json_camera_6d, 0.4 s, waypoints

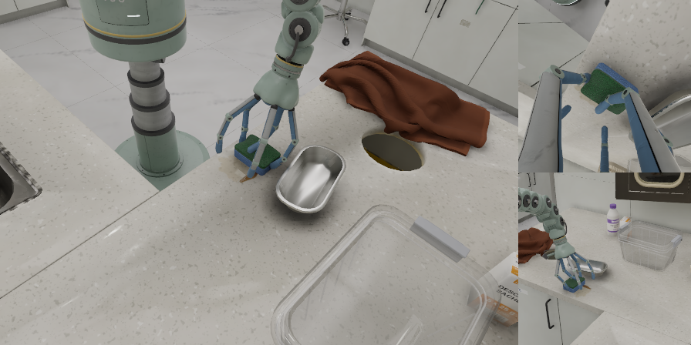R -13 -42 814, -33 80 51, 52 60 -61, 106, tips 0 -49 192, -18 6 170, 29 40 192, -47 64 192, -75 -24 192. Camera 1429, 9 -66 -75
{"arm": {"position": [-0.013, -0.042, 0.814], "rotation": [0.789, -0.064, 0.611, 0.519, 0.601, -0.607], "gripper": 0.106, "thumb": [0.000, -0.049, 0.192], "index": [-0.018, 0.006, 0.170], "middle": [0.029, 0.040, 0.192], "ring": [-0.047, 0.064, 0.192], "little": [-0.075, -0.024, 0.192]}}

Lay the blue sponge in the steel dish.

{"arm": {"position": [-0.054, -0.006, 0.779], "rotation": [0.790, -0.064, 0.610, 0.520, 0.597, -0.611], "gripper": 0.092, "thumb": [0.000, -0.046, 0.192], "index": [-0.018, 0.006, 0.170], "middle": [0.027, 0.037, 0.192], "ring": [-0.046, 0.064, 0.192], "little": [-0.076, -0.025, 0.192]}}
